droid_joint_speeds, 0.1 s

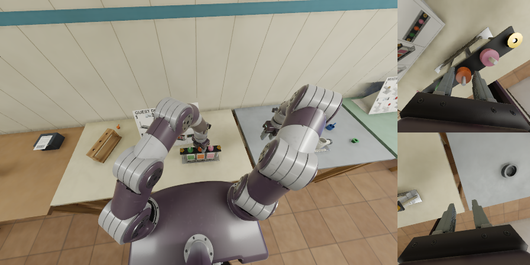R joints 41 19 39 81 0 40 145, 368 -456 1068, 0 1 -100, -10 -99 -1, 38. L joints -38 44 18 91 0 27 167, 392 -75 983, 0 0 -100, -78 -63 0, 42. Torso joints 849. Base. Camera 13 -13 1714, 56 -8 -82, -14 -99 0

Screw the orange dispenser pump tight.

[0.00, 0.00, 0.00, 0.00, 0.00, 0.00, 0.00, 0.59, 0.00, 0.00, 0.00, -0.01, 0.00, 0.01, 0.01, 0.98, 0.000, 0.000, 0.000, 0.00]
